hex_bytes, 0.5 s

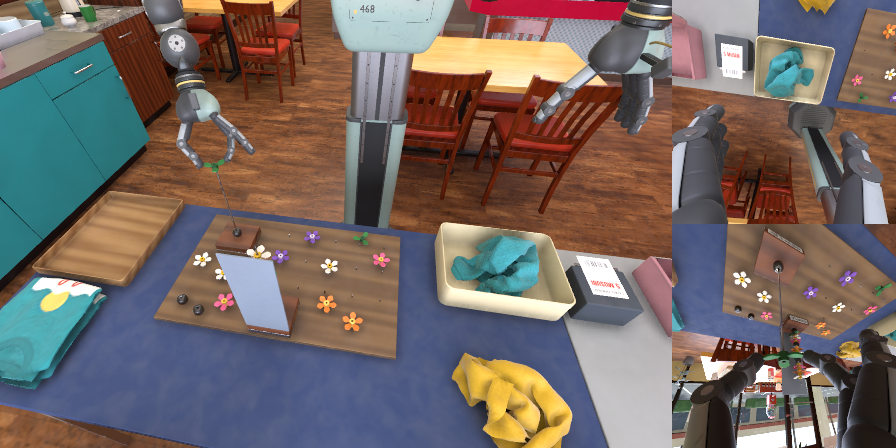R -283 422 613, 21 82 -53, 94 -1 35, 44, tips 0 -32 145, 23 87 140, 0 29 146, -23 87 141. L 449 279 533, 0 100 0, -99 0 10, 126, tips 0 76 145, 23 -74 147, 0 -74 147, -23 -74 147. Base. Camera 718, 0 72 69, 100 0 0

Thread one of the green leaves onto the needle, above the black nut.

9B77F8A6F800800800C41800800800800800800800800800800800800800800800800800800000800800800800800800800800800800800800800800800
